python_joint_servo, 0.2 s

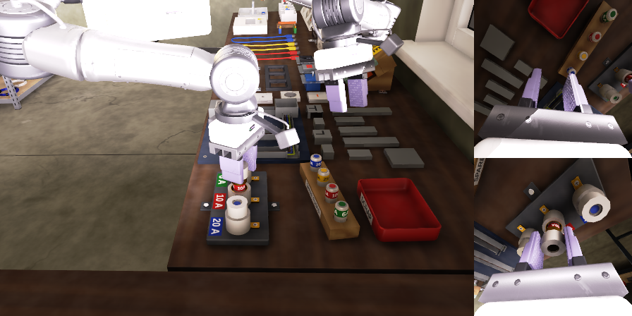R joints 83 2 -97 74 -95 81 -150, 542 76 87, 1 0 -100, 67 -74 0, 34. L joints 52 55 -48 118 -121 97 58, 504 306 158, 32 5 -95, 15 -99 0, 37. Torso joints 303. Base. Camera 1066 -76 454, -81 23 -53, 30 95 -4
right.servo_j([1.455, 0.043, -1.697, 1.286, -1.651, 1.410, -2.620])
right.gripper.move(0.034)
left.servo_j([0.905, 0.967, -0.843, 2.064, -2.120, 1.701, 1.015])
left.gripper.move(0.037)
torso.move(0.303)
base.move(0.000, 0.000, 0.000)

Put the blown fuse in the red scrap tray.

right.servo_j([1.496, 0.051, -1.672, 1.300, -1.620, 1.449, -2.620])
right.gripper.move(0.000)
left.servo_j([0.907, 0.960, -0.845, 2.063, -2.122, 1.705, 1.019])
